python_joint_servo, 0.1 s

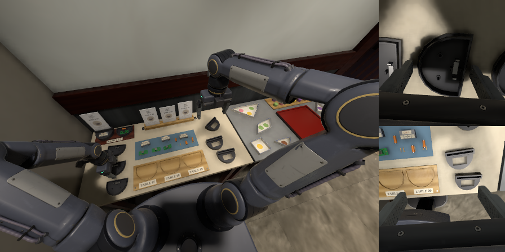R joints -1 6 13 99 -21 80 19, 389 -216 312, 0 0 -100, 0 -100 0, 110. L joints 23 34 2 115 -42 30 -75, 386 327 15, 0 0 -100, 100 0 0, 88. Torso joints 526. Base. Camera 44 -19 727, 58 -16 -80, -26 -97 0
right.servo_j([-0.023, 0.109, 0.224, 1.736, -0.368, 1.400, 0.330])
right.gripper.move(0.110)
left.servo_j([0.407, 0.597, 0.034, 2.008, -0.733, 0.522, -1.315])
left.gripper.move(0.088)
torso.move(0.526)
base.move(0.000, 0.000, 0.000)

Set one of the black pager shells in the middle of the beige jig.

left.servo_j([0.393, 0.595, 0.023, 2.013, -0.744, 0.517, -1.299])
left.gripper.move(0.065)
